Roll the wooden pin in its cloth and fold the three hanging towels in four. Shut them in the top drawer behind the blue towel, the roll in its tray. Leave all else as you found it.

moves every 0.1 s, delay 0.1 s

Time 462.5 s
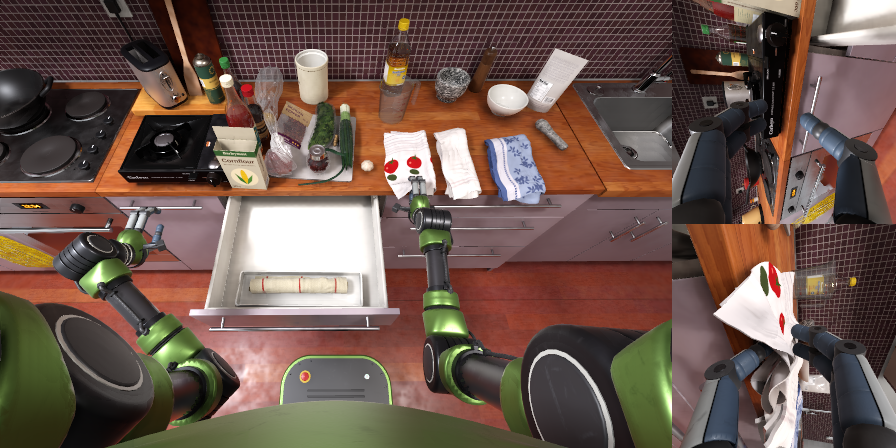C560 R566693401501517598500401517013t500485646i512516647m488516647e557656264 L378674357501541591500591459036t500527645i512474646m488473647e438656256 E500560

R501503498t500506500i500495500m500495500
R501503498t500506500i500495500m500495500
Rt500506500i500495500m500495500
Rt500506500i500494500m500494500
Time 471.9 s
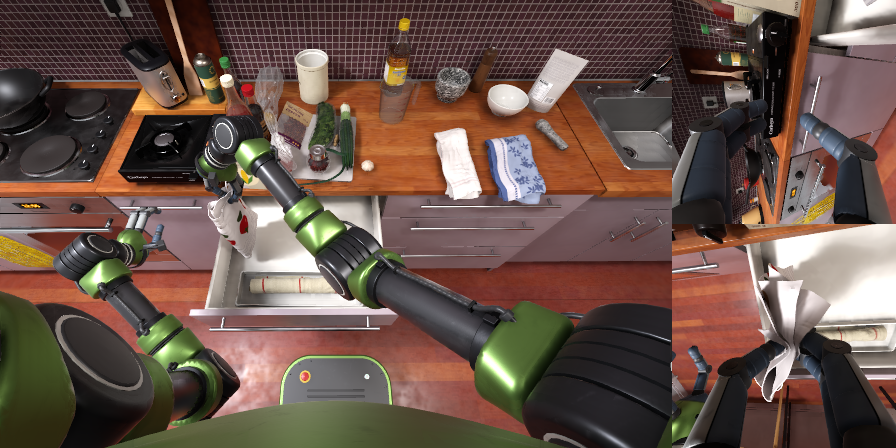C560 R430661368491600501600509499000t500496646i512507648m488507647e509623303 L378674357501541591500591459036t500527645i512474646m488473647e439656256 E500560

hold
hold
hold
hold
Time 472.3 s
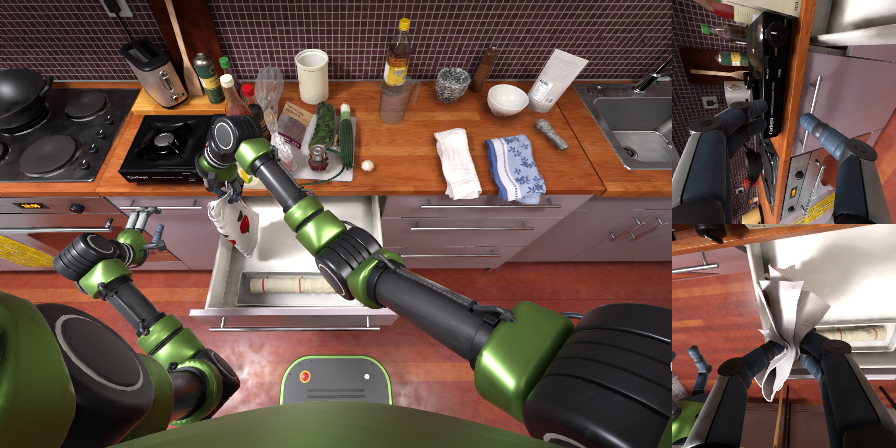C560 R430661368491600501600509499000t500496646i512507648m488507647e509623303 L378674357501541591500591459036t500527645i512474646m488473647e439656256 E500560

hold
hold
hold
hold
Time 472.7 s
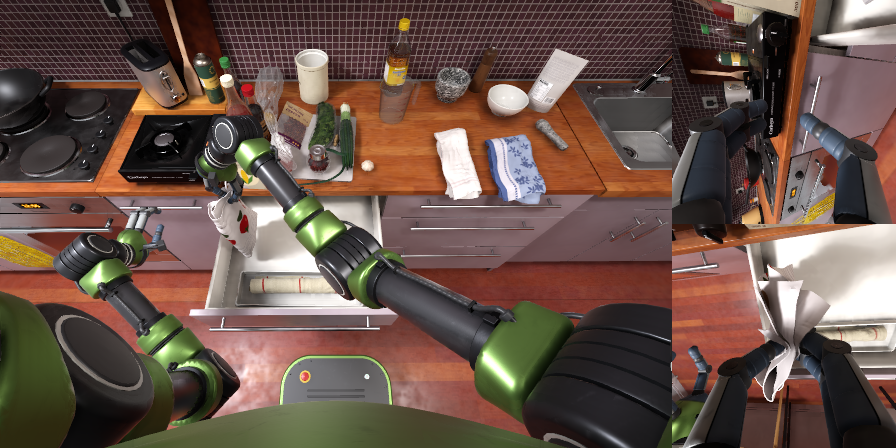C560 R430661368491600501600509499000t500496646i512507648m488507647e509623303 L378674357501541591500591459036t500527645i512474646m488473647e439656256 E500560

hold
hold
hold
hold
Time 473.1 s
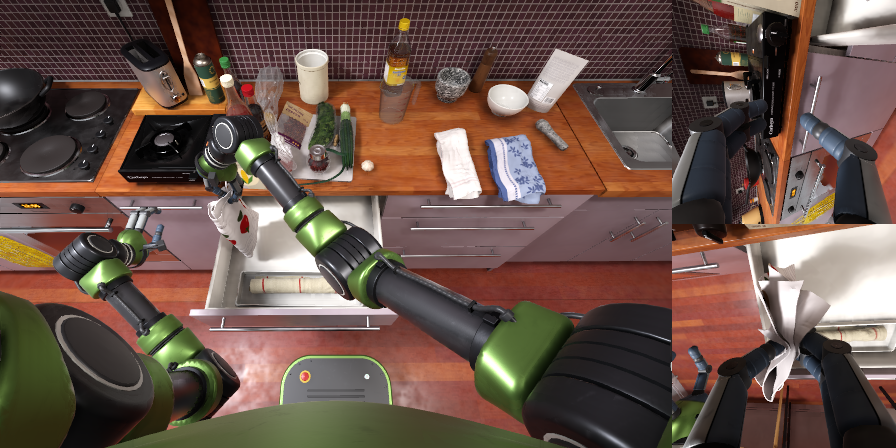C560 R430661368491600501600509499000t500496646i512507648m488507647e509623303 L378674357501541591500591459036t500527645i512474646m488473647e439656256 E500560

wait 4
R503504499
R505509499500500501500
R509517499499500503500
R512522499499500504500
R515526498499500505500
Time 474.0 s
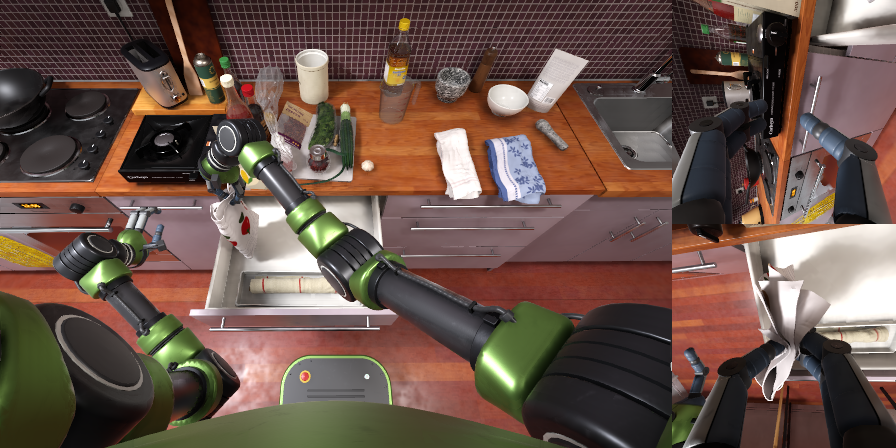C560 R431665368489599500599511499000t500496646i512507648m488507647e511626302 L378674357501541591500591459036t500527645i512474646m488473647e439656256 E500560

R518527498500500506500
R523527499500500507500
R526527499500500507500
R527526499500500507500
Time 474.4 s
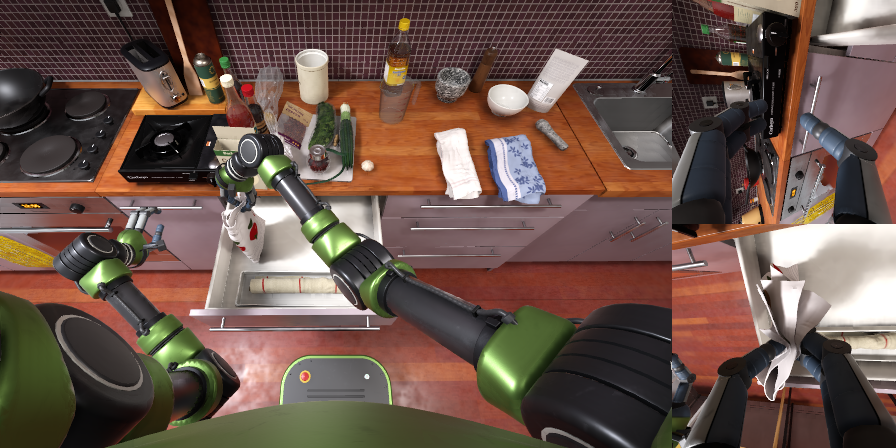C560 R436673368484599500599516499000t500496646i512507648m488507647e516631300 L378674357501541591500591459036t500527645i512474646m488473647e439656256 E500560

R528526499500500507500
R528526499500500507500
R529527499500500506500
R529527499500500505500
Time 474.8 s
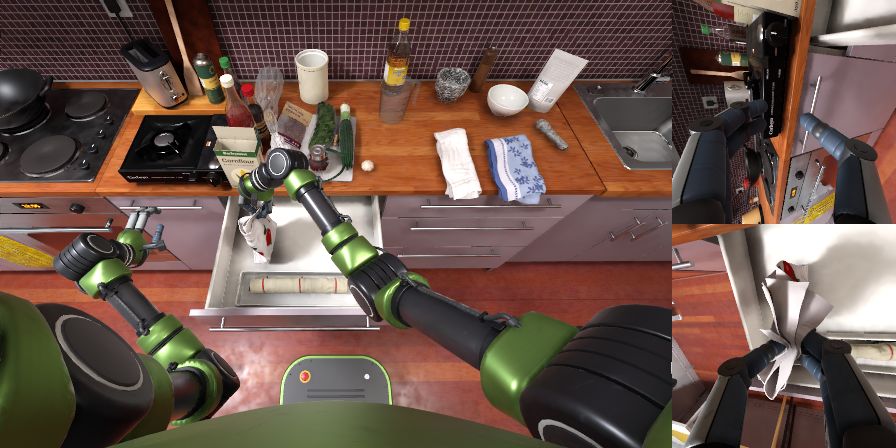C560 R445682368476597500597524499000t500496646i512507648m488507647e524637296 L378674357501541591500591459036t500527645i512474646m488473647e439656256 E500560

R529527499500500505500
R530527499500500505500
R530527499500500505500
R530527499500500505500
